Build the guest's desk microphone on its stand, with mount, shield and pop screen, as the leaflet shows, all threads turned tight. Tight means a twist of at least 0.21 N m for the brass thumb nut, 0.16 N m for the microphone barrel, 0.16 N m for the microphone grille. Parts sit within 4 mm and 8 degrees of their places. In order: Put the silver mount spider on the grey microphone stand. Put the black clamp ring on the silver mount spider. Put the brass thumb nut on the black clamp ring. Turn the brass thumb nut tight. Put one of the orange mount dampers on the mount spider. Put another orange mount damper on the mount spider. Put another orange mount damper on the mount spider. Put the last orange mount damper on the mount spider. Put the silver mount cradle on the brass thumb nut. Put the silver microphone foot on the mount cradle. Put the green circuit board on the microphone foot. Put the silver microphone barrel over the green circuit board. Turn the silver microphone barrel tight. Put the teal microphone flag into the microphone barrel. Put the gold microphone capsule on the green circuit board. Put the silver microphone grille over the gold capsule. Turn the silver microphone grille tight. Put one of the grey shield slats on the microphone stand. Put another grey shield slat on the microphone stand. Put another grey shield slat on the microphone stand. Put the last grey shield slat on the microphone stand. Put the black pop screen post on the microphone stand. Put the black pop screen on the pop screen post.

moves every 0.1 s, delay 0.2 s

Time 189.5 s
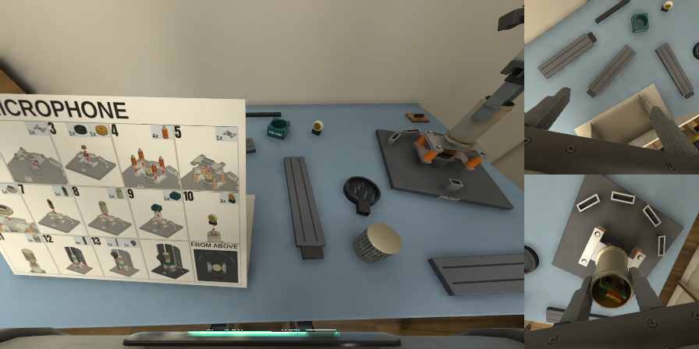C550 R617552332500600499593500537048e621518264 L450505336518597518570500429110e402487276 E500550

R500501500500559500500
R500501500500558500500
R500501500500558500500
R500501500500554500500e500496500
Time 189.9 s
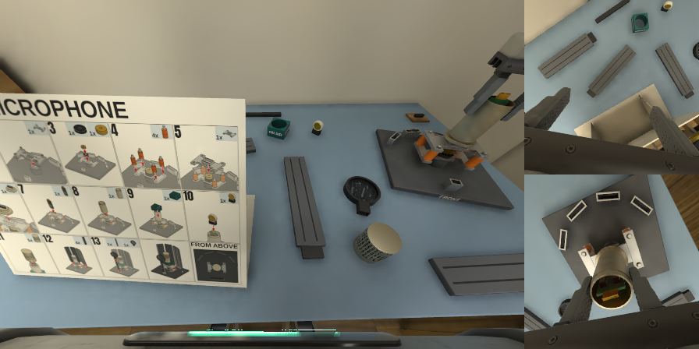C550 R616552332499600500587500451048e621517263 L450504336518597518570500429110e402487276 E500550

R500501500500544500500
R500501500500531500500
R500501500500515500500
hold
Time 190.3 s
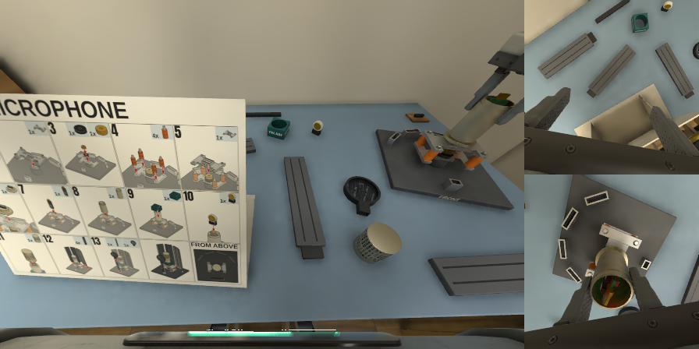C550 R616552332499600500528501404048e621517263 L450504336518597519570500429110e402487276 E500550

hold
R501501500499500500510
hold
R500500500500499500500
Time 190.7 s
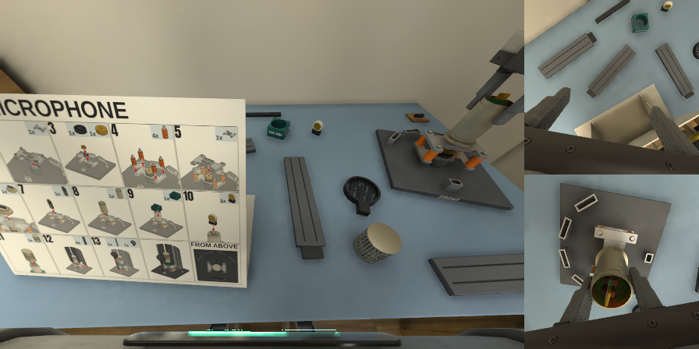C550 R616552332500600501515501401048e621517263 L450504336518597518570500429110e402487276 E500550

R499499500500489500500
R500499500500477500500
R500500500500463500500
R500500500500451500500
